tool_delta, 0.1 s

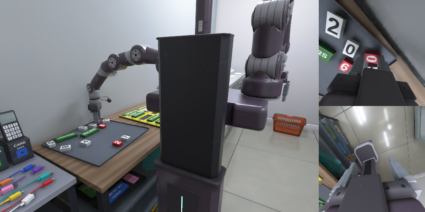R 526 218 818, 0 100 0, 72 0 -69, 94. L -418 433 1098, 1 100 0, -7 0 100, 42. Base. Camera 457, -1 30 96, 100 2 0

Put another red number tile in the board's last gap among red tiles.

R500500500500500500500 L497501474499500503489 B500500500
